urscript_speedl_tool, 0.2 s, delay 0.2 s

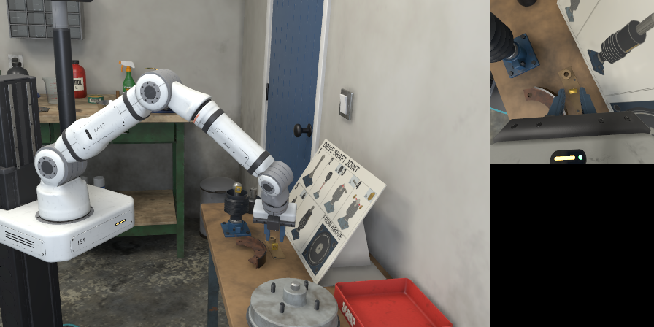R 106 601 1226, 7 91 41, 99 0 -17, 27. Camera 648, 1 30 95, 100 -4 0

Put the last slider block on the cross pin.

speedl(in_tool([0.000, 0.000, 0.007, -0.01, 0.00, 0.02]), a=5)
rq_move(192)
